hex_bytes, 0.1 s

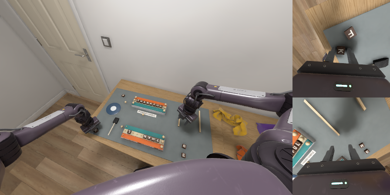R 248 630 320, 0 100 0, 55 0 -83, 47. L -382 752 301, 0 100 0, 68 0 73, 38. Base. Head -14 50. Camera 1577, 0 77 64, 100 0 0

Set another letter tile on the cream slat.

80080080080080080093B805807800800800800A75800800800800800
